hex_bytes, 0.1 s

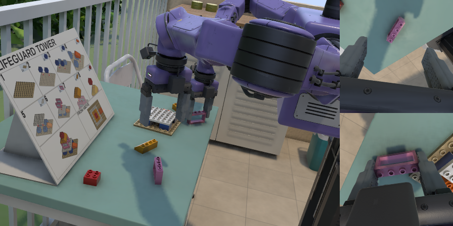R 163 482 1115, 0 100 1, -87 0 -50, 63. L 34 354 775, 0 100 0, 87 -1 49, 86. Base. Camera 515, 6 40 91, 99 -14 0

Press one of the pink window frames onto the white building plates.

7CF883762801800756705800800800800800800169800800800
